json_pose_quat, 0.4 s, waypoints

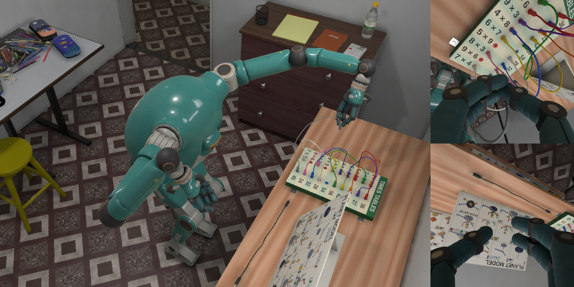R 366 -397 1079, 46 21 -86, -49 87 -4, 22, tips 0 -20 145, 12 19 146, -12 19 146. L 617 272 999, -6 -49 -87, 68 -66 32, 0, tips 0 5 145, 12 -1 144, -12 -9 148. Base. Camera 768 -1097 2193, -33 61 -72, 88 48 0
{"right": {"position": [0.366, -0.397, 1.079], "rotation": [0.259, -0.249, 0.932, 0.045], "gripper": 0.022, "thumb": [0.000, -0.020, 0.145], "index": [0.012, 0.019, 0.146], "middle": [-0.012, 0.019, 0.146]}, "left": {"position": [0.617, 0.272, 0.999], "rotation": [0.225, 0.902, 0.349, -0.121], "gripper": 0.000, "thumb": [0.000, 0.005, 0.145], "index": [0.012, -0.001, 0.144], "middle": [-0.012, -0.009, 0.148]}, "base": [0.000, 0.000, 0.000]}

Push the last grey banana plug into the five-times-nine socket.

{"right": {"gripper": 0.023, "thumb": [0.000, -0.020, 0.146], "middle": [-0.012, 0.018, 0.146]}, "left": {"position": [0.619, 0.276, 0.884], "rotation": [0.227, 0.855, 0.434, -0.169], "thumb": [0.000, -0.003, 0.140], "index": [0.012, 0.001, 0.143], "middle": [-0.012, 0.003, 0.142]}}
